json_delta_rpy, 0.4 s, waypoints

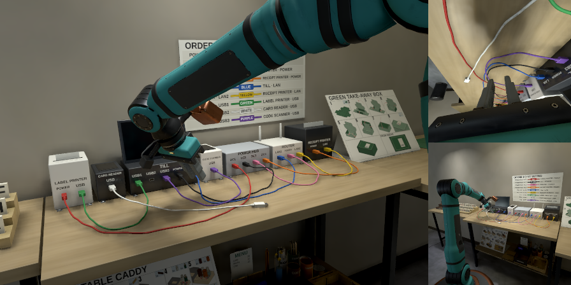R 690 191 91, 30 -49 -82, 86 50 1, 23. Camera -97 413 330, 93 -32 -19, -34 -94 -5

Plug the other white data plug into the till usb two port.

{"arm": {"position": {"x": -50.7, "y": -102.8, "z": -4.4}, "rotation": {"roll": -0.1, "pitch": 0.2, "yaw": -31.7}}}
